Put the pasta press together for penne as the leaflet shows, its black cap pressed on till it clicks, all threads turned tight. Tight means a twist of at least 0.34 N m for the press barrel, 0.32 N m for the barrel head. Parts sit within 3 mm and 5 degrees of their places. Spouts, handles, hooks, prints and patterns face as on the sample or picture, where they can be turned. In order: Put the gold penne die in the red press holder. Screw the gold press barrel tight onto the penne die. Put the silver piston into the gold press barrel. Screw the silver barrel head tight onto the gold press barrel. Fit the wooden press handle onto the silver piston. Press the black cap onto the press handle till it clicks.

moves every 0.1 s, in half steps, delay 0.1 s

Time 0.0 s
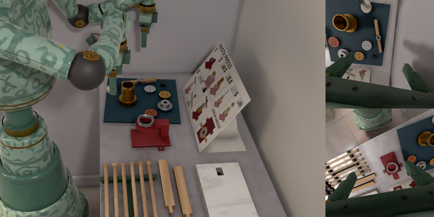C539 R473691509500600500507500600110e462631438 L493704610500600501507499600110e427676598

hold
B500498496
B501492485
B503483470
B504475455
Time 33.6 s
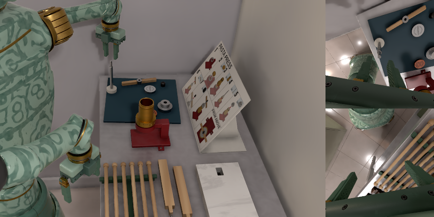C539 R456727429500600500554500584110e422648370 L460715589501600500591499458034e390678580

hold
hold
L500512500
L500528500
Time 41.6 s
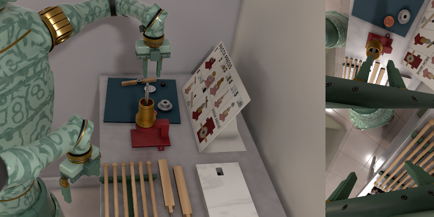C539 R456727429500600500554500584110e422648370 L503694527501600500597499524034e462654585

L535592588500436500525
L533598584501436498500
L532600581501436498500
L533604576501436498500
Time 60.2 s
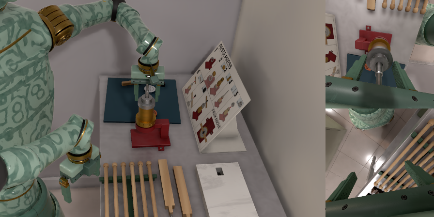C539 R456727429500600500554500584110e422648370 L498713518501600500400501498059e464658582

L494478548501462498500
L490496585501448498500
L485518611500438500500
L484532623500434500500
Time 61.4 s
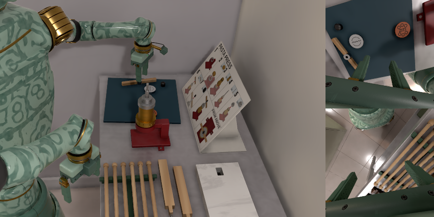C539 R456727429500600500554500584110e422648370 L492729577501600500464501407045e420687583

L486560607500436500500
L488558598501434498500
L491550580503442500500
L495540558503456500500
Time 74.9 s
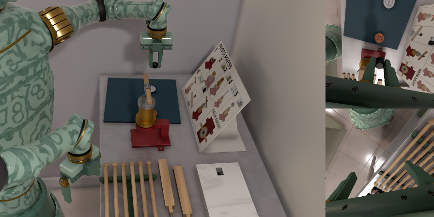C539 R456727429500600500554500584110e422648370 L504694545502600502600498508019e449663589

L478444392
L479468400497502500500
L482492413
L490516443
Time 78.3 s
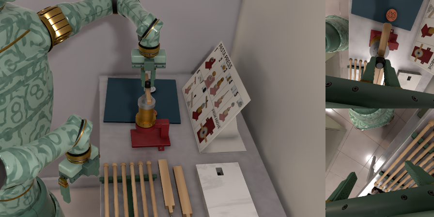C539 R455727429501600500554500584110e422648370 L499697518502600500600498507019e466651583

L500510503
L499508502
hold
hold
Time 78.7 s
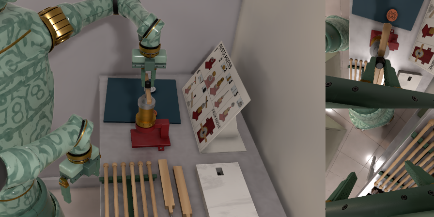C539 R456727429500600500554500584110e422648370 L499697518501600500600499507019e466651582

L500500500
L502494501
L502490501
L499490502
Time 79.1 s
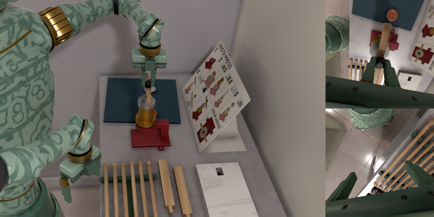C539 R456727429500600500554500584110e422648370 L499697518500600500600500507019e466651582

hold
hold
L500498500
hold
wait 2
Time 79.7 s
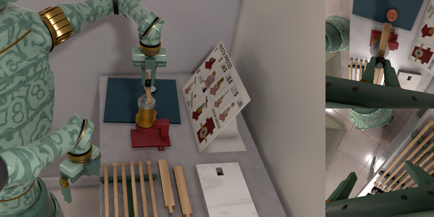C539 R456727429500600500554500584110e422648370 L499696518500600500600500507019e466651582

L500502500
L500504500
L499506502
L499504502
hold
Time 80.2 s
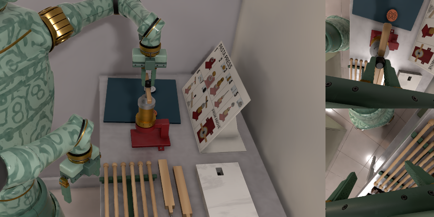C539 R456727429500600500554500584110e422648370 L499697518500600500600500507019e466651582

L500500500
hold
L500500500500500500523
hold
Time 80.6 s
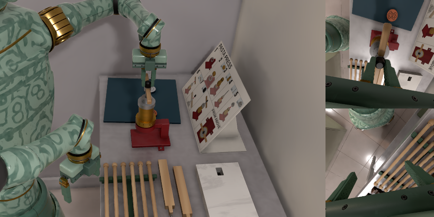C539 R456727429500600500554500584110e422648370 L499697518500600500600500507022e466651582

hold
hold
L497496500
L497486500
L496470499
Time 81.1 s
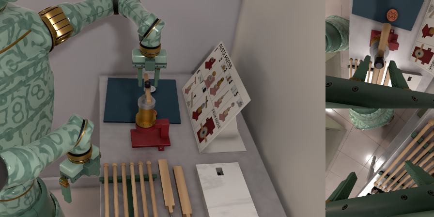C539 R456727429500600500554500584110e422648370 L499697518500600500600500507042e466651583

L491448496
L483430493
L480428490
L478440489
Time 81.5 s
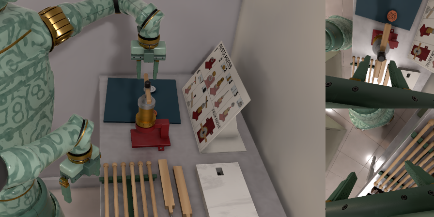C539 R456727429500600500554500584110e422648370 L497687518501600500600499507042e467649582

L482462491
L486482495
hold
hold
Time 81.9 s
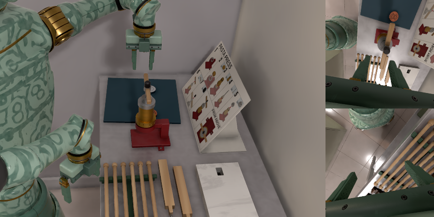C539 R456727429500600500554500584110e422648370 L493678516501600500600499507042e469646581

hold
hold
hold
L498500499
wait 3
L497498500
hold
hold
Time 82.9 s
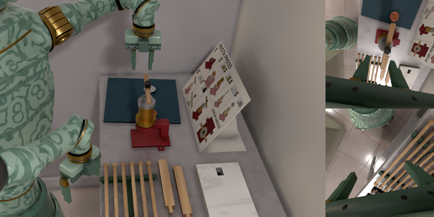C539 R456727429500600500554500584110e422648370 L493678516500600500600500507042e469646581

hold
hold
hold
hold
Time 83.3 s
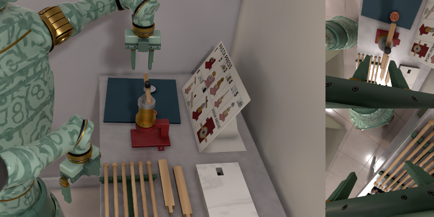C539 R456727429500600500554500584110e422648370 L493678516500600500600500507042e469646581

hold
hold
hold
hold
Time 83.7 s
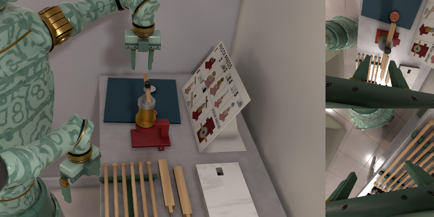C539 R456727429500600500554500584110e422648370 L493678516500600500600500507042e469646581

done
